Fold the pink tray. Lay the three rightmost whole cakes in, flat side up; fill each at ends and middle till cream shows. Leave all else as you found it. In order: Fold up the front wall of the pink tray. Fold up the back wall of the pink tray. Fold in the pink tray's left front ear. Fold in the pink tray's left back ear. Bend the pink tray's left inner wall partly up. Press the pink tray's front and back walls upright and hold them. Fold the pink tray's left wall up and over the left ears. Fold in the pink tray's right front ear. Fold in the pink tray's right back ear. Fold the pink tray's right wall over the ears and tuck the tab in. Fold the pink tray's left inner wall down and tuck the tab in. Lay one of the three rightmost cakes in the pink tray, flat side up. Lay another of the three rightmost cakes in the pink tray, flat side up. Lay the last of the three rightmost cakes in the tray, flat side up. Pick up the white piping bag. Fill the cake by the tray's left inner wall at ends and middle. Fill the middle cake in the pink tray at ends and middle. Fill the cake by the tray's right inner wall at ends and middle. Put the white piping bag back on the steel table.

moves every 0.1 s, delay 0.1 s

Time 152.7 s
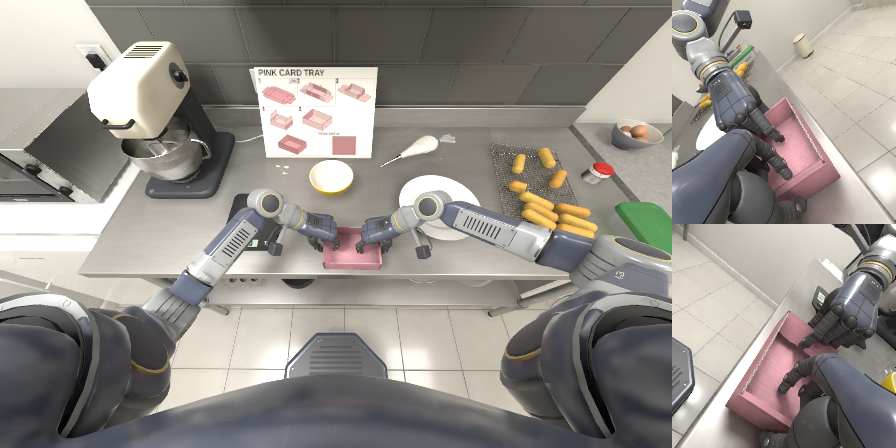C558 R530654325500600500400500502025t521519624i521578624m505540563r490538559l479538554e614583281 L497650325513599500401513503010t521472625i519435626m505460564r490462559l479462554e419617270 E500558

Li503503499
Li503500499
Lt497499499i501497499m500499502r500500501l501500502
L498501499500499501500t494493499i492497499m501497510r500498507l500499506e496498502
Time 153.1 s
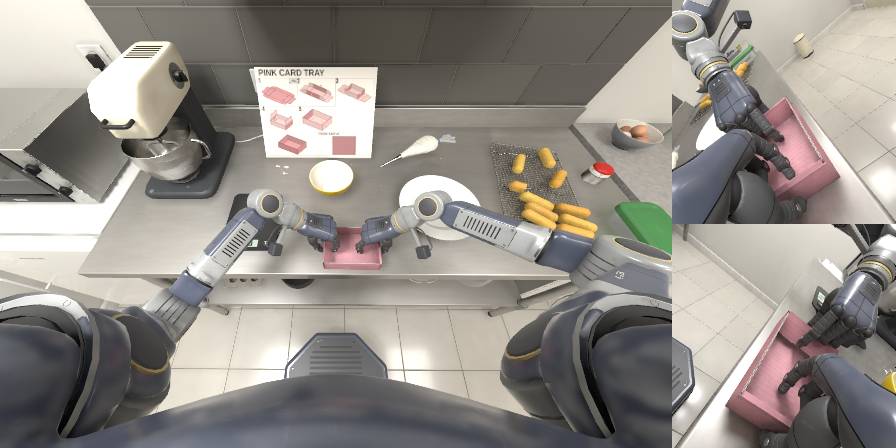C558 R530654325500600500400500502025t521519624i521578624m505540563r490538559l479538554e614583281 L497650325513599500401513503009t521472625i523436626m505460564r490462559l479462554e419618270 E500558

L496501499500499502500i492495500e496497502
L496501500500500503500t497498500i494496500
L498502500500500504500t500490496i500513496m500499500r500499500l500499499
L499502500500500504500t502480492i503522493m500500497r500500497l500500497
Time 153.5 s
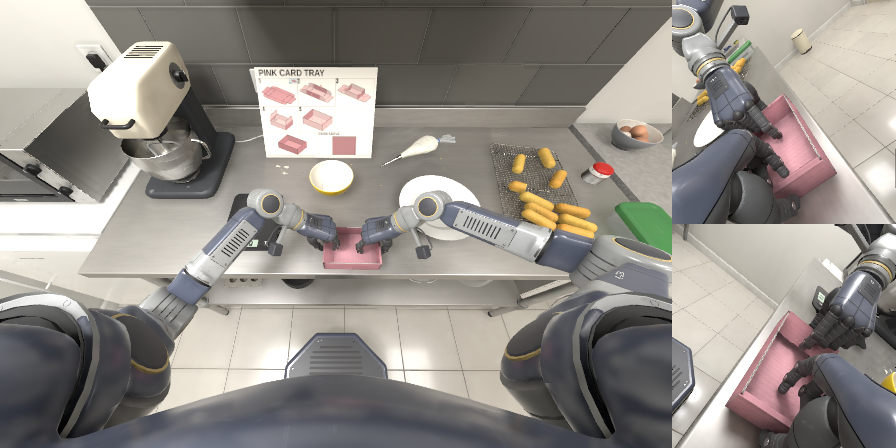C558 R530654325500600500400500502025t521519624i521578624m505540563r490538559l479538554e614583281 L496651325509600500400509502008t516467624i516430625m506457574r490460566l479461560e418617271 E500558

L499501500500500504500t501486495i502516496
L499500499500500504500t501486495m500500497r500500497l500500497
L500499499500500503500t501486495i500506499m500500497r500499497
L500500499501500502500t501485494i500509497l501499498
